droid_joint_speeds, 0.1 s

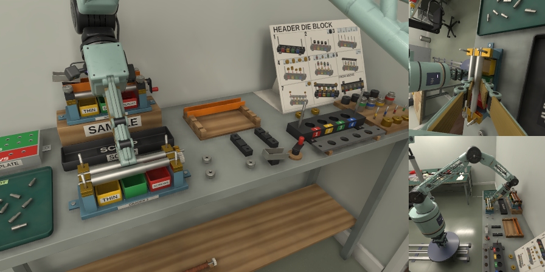R joints -10 59 73 6 89 97, 756 161 81, -66 0 -75, 75 0 -66, 21. Torso joints 147. Base. Camera 235 219 472, 75 -36 -56, -42 -91 3

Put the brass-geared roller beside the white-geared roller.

[0.00, 0.01, -0.01, 0.00, 0.01, 0.00, 0.93, 0.000, 0.000, 0.000, 0.00]
